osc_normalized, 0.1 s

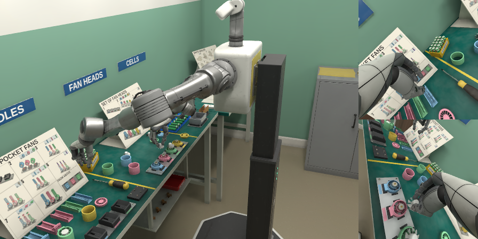R 414 109 100, 1 0 -100, 74 67 1, 10, tips 16 37 134, 25 63 136, 7 63 135, -11 47 60. L 571 502 169, 0 0 -100, -97 26 0, 22, tips 15 -32 134, 26 -69 135, 7 -70 135, -11 -44 71. Base. Camera -268 1404 863, 37 -84 -40, -92 -39 -4

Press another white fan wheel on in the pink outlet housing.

[-0.047, 0.016, -0.026, 0.000, 0.000, 0.000, 1.00, 0.000, 0.000, 0.000, 0.000, 0.000, 0.000, 0.000, 0.000, 0.000, 0.000, 0.000, 0.000, 0.000, 0.000, 0.000, 0.000, 0.000, 0.000, 0.58, 0.000, 0.000, 0.000, 0.000, 0.000, 0.000, 0.000, 0.000, 0.000, 0.000, 0.000, 0.000, 0.000, 0.000, 0.000]
